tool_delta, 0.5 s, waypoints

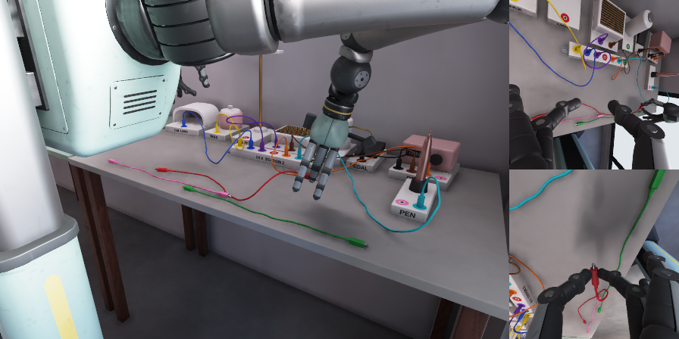R 135 300 684, -22 97 12, -34 4 -94, 6, tips 0 -12 145, 23 79 145, 0 12 146, -23 78 145. L -168 146 978, 55 83 1, 73 -48 -48, 40, tips 0 30 145, 23 -103 129, 0 -27 146, -23 -101 131. Base. Camera 1180, 0 39 92, 100 1 0

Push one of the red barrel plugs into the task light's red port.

R386428480514462477494t500509496i500500500m500489495r500500500 L485559540500500500501t500499499i500500500m500499500r500498498 B500500500
